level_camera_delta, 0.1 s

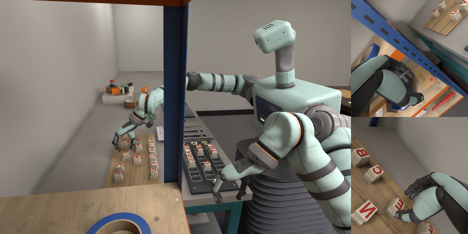R -195 415 690, 0 100 1, -97 0 -24, 34, tips 12 16 105, 18 62 105, 4 63 106. L 136 349 364, 0 100 0, 99 0 15, 34, tips 13 -16 104, 18 -63 106, 4 -63 105. Base. Camera 470, 1 37 93, 100 -2 0

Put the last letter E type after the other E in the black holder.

R500503500500501500499t501503500i500498500m500497500 L500500500500500500501t500500500i500500500m500500500 B500500500
